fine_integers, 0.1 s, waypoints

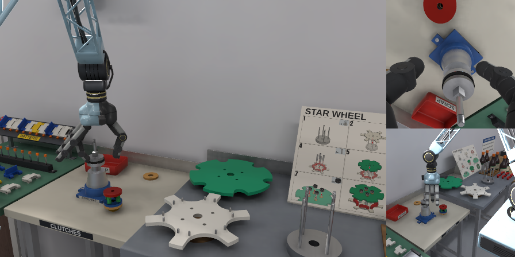R 640 -10 169, 0 0 -100, -65 76 -1, 69, tips 0 -47 176, 30 125 157, 0 45 178, -30 125 157. Base. Camera -260 -703 595, 88 37 -29, 39 -92 1
64028,-1026,16899,-10971,29409,-86,6865,0,-4741,17586,3034,12461,15709,0,4455,17800,-3034,12464,15710,0,0,0

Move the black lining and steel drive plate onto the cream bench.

66491,2910,21662,-11084,29649,145,6870,0,-4806,17588,3034,12427,15740,0,4522,17799,-3034,12405,15689,-79,0,1
